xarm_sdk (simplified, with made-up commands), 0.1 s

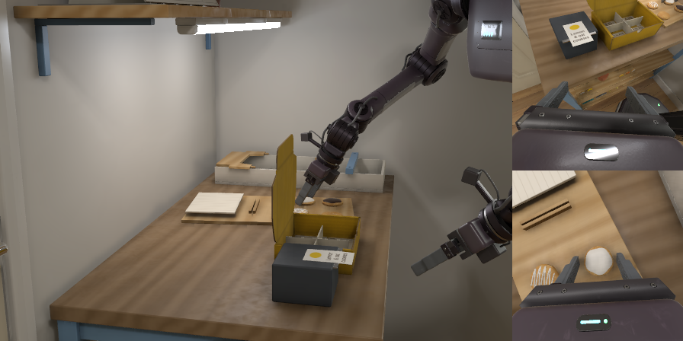R 354 -460 28, 32 -38 -87, -77 -63 0, 70. L 445 205 99, 32 -68 -65, -91 -41 -2, 110. Base. Camera 1147 1045 509, -38 -89 -23, -92 40 0
right.set_servo_cartesian([354.0, -459.8, 28.4, -180.0, -29.8, -50.7])
right.set_gripper_position(539)
left.set_servo_cartesian([444.6, 205.2, 98.5, -178.3, -49.2, -67.0])
left.set_gripper_position(850)
base.move(0.0, 0.0, 0.0)

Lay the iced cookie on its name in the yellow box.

right.set_servo_cartesian([353.6, -459.5, 28.7, -180.2, -30.3, -50.6])
right.set_gripper_position(508)
left.set_servo_cartesian([444.5, 205.2, 98.5, -178.2, -49.3, -67.1])
